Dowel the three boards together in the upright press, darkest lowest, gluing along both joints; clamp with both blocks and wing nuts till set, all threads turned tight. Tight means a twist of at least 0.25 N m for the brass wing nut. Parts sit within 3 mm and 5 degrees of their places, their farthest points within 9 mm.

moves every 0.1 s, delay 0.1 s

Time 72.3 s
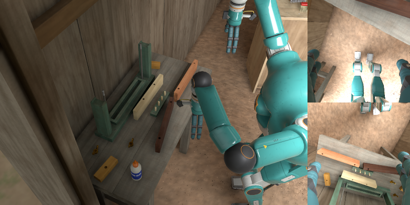C550 R580691497500600500496500400126t500425646i512574647m488574647e620658555 L542742427501600499505501600126t500575645i512426647m488426647e565695356

hold
R501497500e508492497 L500496500
R502489499500500501500e523476491 L500487500500500501500e500499501
R503479499e533462485 L501477500e501495503
R504472499500500502500e529460485 L501472500500500501500e503487504
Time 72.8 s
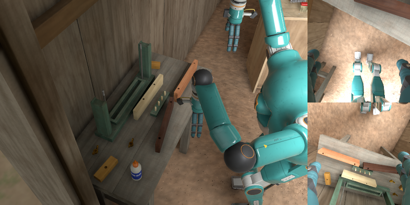C550 R580687497500600500496500400126t500425646i512574647m488574647e624654553 L542737427500600499505501600126t500575645i512426647m488426647e565694356

R503471500e516468492 L501471500500500501500e506482504
R501475501e505475497 L500474500500500501500e507481503
R499479501e501478499 L499479500e509480503
R499482500e498481500 L500483500e510481504
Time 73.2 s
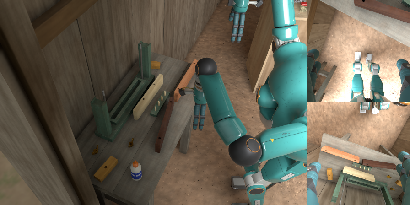C550 R582675497498600500496500400126t500425646i512574647m488574647e632639549 L543725427498600500504500600126t500575645i512426647m488426647e567687357

R497486500500500499500e495484501 L499488500500500499500e511484504
R495496500500500498500e493490501 L499499500500500498500e509492505
R494503501e493497501 L498505500500500498500e504501503
L499506500
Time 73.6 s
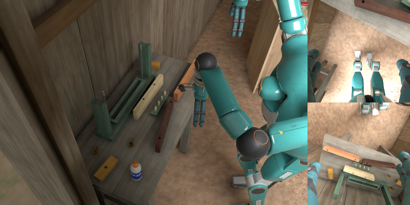C550 R581670497500600500497500400126t500425646i512574647m488574647e631632549 L543721427500600500505500600126t500575645i512426647m488426647e572680359

R499501500
hold
hold
B502501498
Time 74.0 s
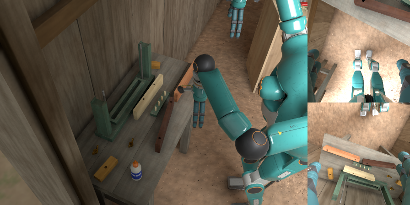C550 R580671497500600500497500400126t500425646i512574647m488574647e630633549 L542722427501600500505500600126t500575645i512426647m488426647e572681359

B510504492
B521509483
R496500499500500499500 B532514475
B541518467
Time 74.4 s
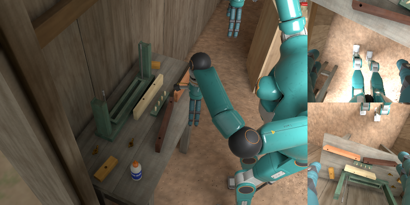C550 R577671498500600500493500400126t500425646i512574647m488574647e628633548 L537722429500600500508500600126t500575645i512426647m488426647e565681360

B549521461
B554522456
B559524452
B561524451
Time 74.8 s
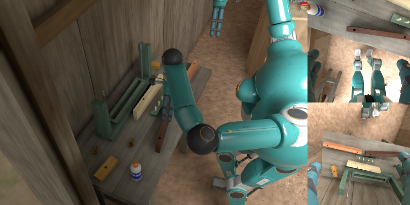C550 R560671499500600500481500402126t500425646i512574647m488574647e619633544 L513722436501600500520500598126t500575645i512426647m488426647e535681364

B560524452
B557523454
B553522457
B547519462
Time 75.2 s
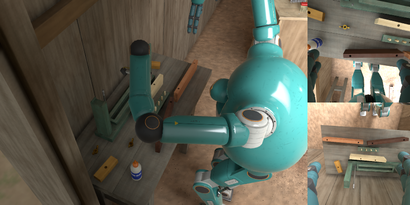C550 R542671505501600500467500406126t500425646i512574647m488574647e606633540 L485722449501600499534500594126t500575645i512426647m488426647e498681374

R501500500 B538516469
B529512477
B518508485
B507503493
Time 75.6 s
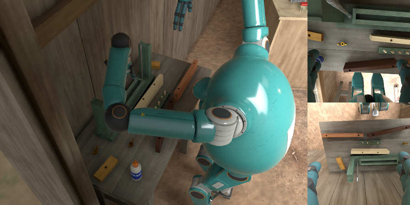C550 R531671509501600500459500409126t500425646i512574647m488574647e598633538 L470722458501600499542500591126t500575645i512426647m488426647e473681384

hold
hold
hold
hold
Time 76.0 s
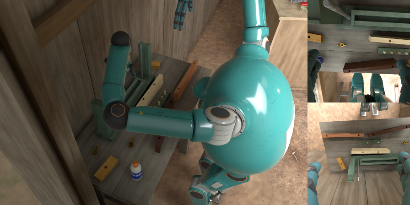C550 R532671509500600500458500409126t500425646i512574647m488574647e597633538 L470722459500600499543500590126t500575645i512426647m488426647e471681386

hold
hold
hold
L500500500
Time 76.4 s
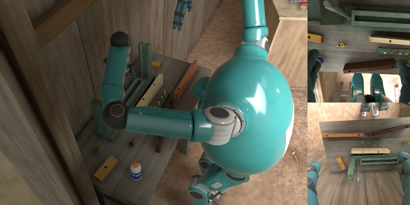C550 R531671509501600500458500409126t500425646i512574647m488574647e597633538 L470722459501600499543500590126t500575645i512426647m488426647e471681386

R500500502
R500500505500501501500
R501499510500502502500
R503499514501503503500e511500502
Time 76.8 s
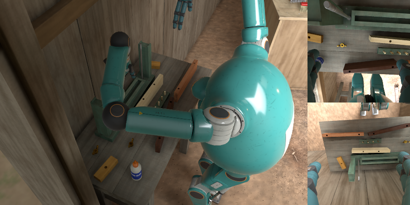C550 R531671511500600500458500409126t500425646i512574647m488574647e598633539 L470722459501600499543500590126t500575645i512426647m488426647e471681385

R504498517501503503500e515500502
R505498520501503504500e517501504
R505499524501504505500e519503506
R507500528500504505500e522505507
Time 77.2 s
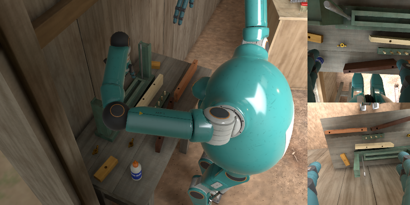C550 R532671518495600501454499411126t500425646i512574647m488574647e603634540 L470722459501600499543500590126t500575645i512426647m488426647e471681385

R508502531499504505500e522508508
R509502532499504506500e523510509
R510504533499504506500e524512510
R511507533499504506500e524514511
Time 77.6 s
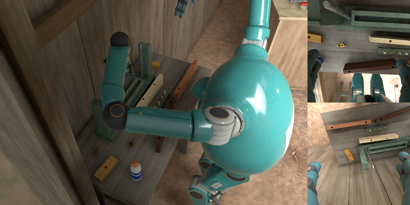C550 R536671533486599500448493415126t500425646i512574647m488574647e613637544 L470722459501600499543500590126t500575645i512426647m488426647e471682386

R510512533498503506500e523517513
R509515532497502506500e521519514
R508519531496501505500e518522515
R506523528496500505500e515524515
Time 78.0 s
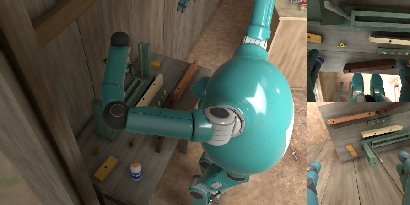C550 R540676545478597498446486417126t500425646i512574647m488574647e623644550 L470722459500600500543500590126t500575645i512426647m488426647e471681385

R502527524496499504500e512526516
R499529518496497504500e507527516
R496532513495495504500e504527516
R492535509495493503500e499529517
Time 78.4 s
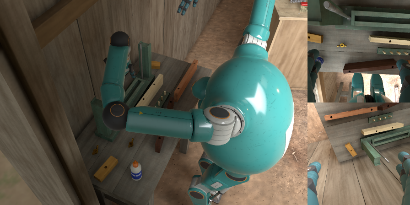C550 R541687555471595491449476417126t500425646i512574647m488574647e628655557 L470722459500600500543500590126t500575645i512426647m488426647e471681385

R488534503495492503500e495527516
R485536497496491502500e490526516
R483534492497490502500e487524514
R481532487497488502500e483522513
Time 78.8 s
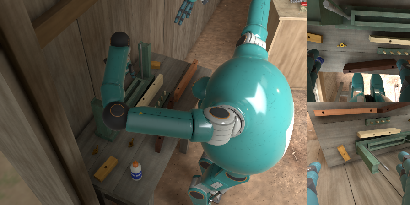C550 R536702557469593480460468414126t500425646i512574647m488574647e626668564 L470722459501600499543500590126t500575645i512426647m488426647e471681385

R481532483497487501500e481521512
R480529480498487501500e479517510
R481526477499487501500e478513508
R483524476500487501500e477510506
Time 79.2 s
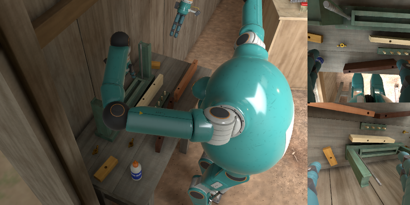C550 R527717548472591469480463409126t500425646i512574647m488574647e618677569 L470722459501600499543500590126t500575645i512426647m488426647e471681385

R485521477500488501500e479509505
R487518477500489501500e479505503
R489517478501489500500e481505503
R490513480501490501500e482504502
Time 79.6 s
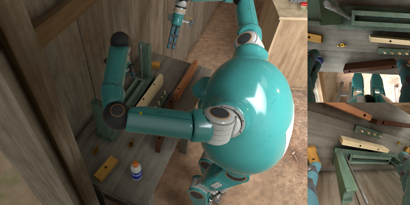C550 R521726537477591465497463407126t500425646i512574647m488574647e608681571 L470722459500600499543500590126t500575645i512426647m488426647e471681385

R492513482501491500500e482503501
R494508485501492500500e486499500
R496506489501494500500e491498500
R497507491501496500500e491501500
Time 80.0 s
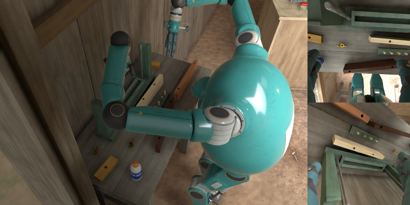C550 R518730530482591464509465407126t500425646i512574647m488574647e601681572 L470722459500600500543500590126t500575645i512426647m488426647e471681385

R498503494501497500500e495500500
R499501497
hold
hold
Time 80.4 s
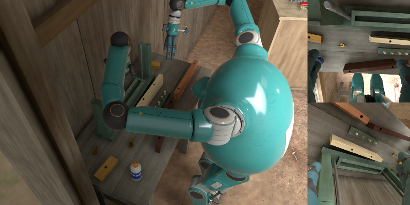C550 R517732528483592464513466407126t500425646i512574647m488574647e598681572 L470722459501600499543500590126t500575645i512426647m488426647e471681385

R500500501
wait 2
R500502500t500503500i500497500m500497500 L504503500500496500500t500497500i500503500m500503500
R501505500t500511500i500489500m500489500 L508507500500492500500t500488500i500512500m500512500e500496497
R501506500t500510504i500492503m500492503 L512511499500487500500t500488500i500512500m500512500e501493495
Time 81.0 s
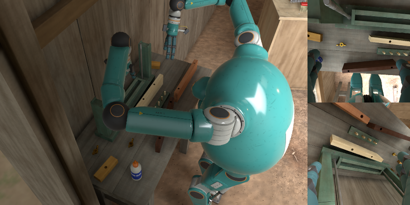C550 R517733528483592464513466407126t500427646i512571647m488571647e598682572 L471723459501600499539500592126t500573646i512428647m488428647e471681385

R500505500500500501500t500501499i500499499m500499499 L515513499500483500500t500490500i500511500m500511500e501497496
R500503500t500500499i500498499m500498499 L517515499500481500500t500493500i500511500m500511500e500502497
Rt500499498i500499499m500499499 L517517499500480499500t500494500i500511500m500511500
Rt500503499i500497499m500497499 L517516499500480499500t500495500i500511500m500511500
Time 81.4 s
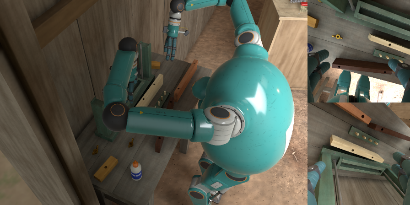C550 R517734528483592464513466407115t500433646i512566647m488566647e599682572 L476728459500600499518501598101t500561646i512442647m488442647e471680384

Rt500511502i500492501m500492501 L517515499500480500500t500494500i500511500m500511500
Rt500527502i500479502m500479502 L517516499500481500500t500493500i500511500m500511500
Rt500503500i500497500m500497500 L517516499500481500500t500492500i500511500m500511500
Rt500491498i500507499m500507499 L517516500500480500500t500491500i500512500m500512500
